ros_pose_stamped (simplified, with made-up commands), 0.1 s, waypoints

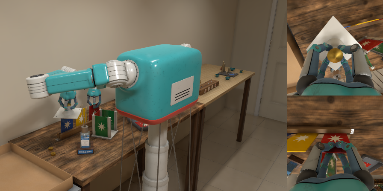R 530 -49 120, 0 2 -100, -68 -74 -1, 8, tips 0 -10 123, 10 0 124, 0 11 124, -11 0 124. L 462 204 208, 27 -13 -95, 54 -80 26, 23, tips 0 18 121, 18 0 121, 0 -19 121, -18 0 120. Base. Camera -800 1154 829, 58 -74 -33, -78 -62 3
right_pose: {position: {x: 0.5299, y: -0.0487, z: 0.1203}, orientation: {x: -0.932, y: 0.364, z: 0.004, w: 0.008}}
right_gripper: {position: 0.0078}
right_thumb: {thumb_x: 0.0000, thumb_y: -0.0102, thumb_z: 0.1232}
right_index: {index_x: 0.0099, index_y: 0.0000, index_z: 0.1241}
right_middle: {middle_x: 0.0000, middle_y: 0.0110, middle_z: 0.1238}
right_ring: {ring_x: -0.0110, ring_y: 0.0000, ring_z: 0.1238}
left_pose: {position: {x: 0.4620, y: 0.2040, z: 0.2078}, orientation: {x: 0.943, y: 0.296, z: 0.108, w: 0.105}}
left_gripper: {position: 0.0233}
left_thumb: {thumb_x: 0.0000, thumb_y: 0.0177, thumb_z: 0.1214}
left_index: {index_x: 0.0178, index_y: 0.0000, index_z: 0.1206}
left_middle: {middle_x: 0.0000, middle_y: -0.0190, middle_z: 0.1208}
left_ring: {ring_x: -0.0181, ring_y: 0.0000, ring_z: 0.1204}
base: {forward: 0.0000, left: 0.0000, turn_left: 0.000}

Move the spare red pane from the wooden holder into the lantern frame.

right_pose: {position: {x: 0.5297, y: -0.0489, z: 0.1213}, orientation: {x: -0.930, y: 0.368, z: 0.006, w: 0.004}}
right_gripper: {position: 0.0000}
right_thumb: {thumb_x: 0.0000, thumb_y: -0.0060, thumb_z: 0.1231}
right_index: {index_x: 0.0054, index_y: 0.0000, index_z: 0.1216}
right_middle: {middle_x: 0.0000, middle_y: 0.0050, middle_z: 0.1218}
right_ring: {ring_x: -0.0060, ring_y: 0.0000, ring_z: 0.1218}
left_pose: {position: {x: 0.4611, y: 0.2042, z: 0.2085}, orientation: {x: 0.945, y: 0.291, z: 0.109, w: 0.104}}
left_gripper: {position: 0.0093}
left_thumb: {thumb_x: 0.0000, thumb_y: 0.0094, thumb_z: 0.1177}
left_index: {index_x: 0.0008, index_y: -0.0040, index_z: 0.1116}
left_middle: {middle_x: -0.0010, middle_y: 0.0020, middle_z: 0.1088}
left_ring: {ring_x: -0.0001, ring_y: -0.0040, ring_z: 0.1097}
base: {forward: 0.0009, left: 0.0000, turn_left: 0.000}
